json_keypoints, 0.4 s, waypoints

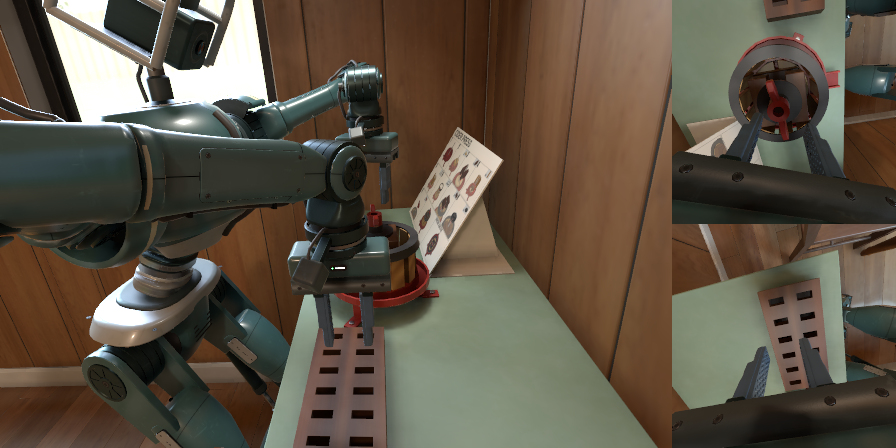R 375 -219 168, 0 1 -100, -99 -16 0, 37. L 347 129 229, 0 -1 -100, -98 22 0, 50. Base. Camera 487 -607 480, -26 89 -38, 97 24 -10
{"right": {"points": [374.2, -219.8, 288.5, 402.8, -214.4, 168.6, 346.3, -223.7, 168.4]}, "left": {"points": [347.6, 130.0, 348.6, 313.2, 137.1, 228.6, 381.7, 121.5, 228.7]}, "base": [0.0, 0.0, 0.000]}

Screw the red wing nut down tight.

{"right": {"points": [374.3, -219.5, 288.4, 402.9, -214.2, 168.5, 346.4, -223.4, 168.3]}, "left": {"points": [297.3, 196.8, 389.8, 262.7, 204.0, 269.8, 331.3, 188.4, 269.8]}, "base": [-0.2, 0.1, 0.000]}
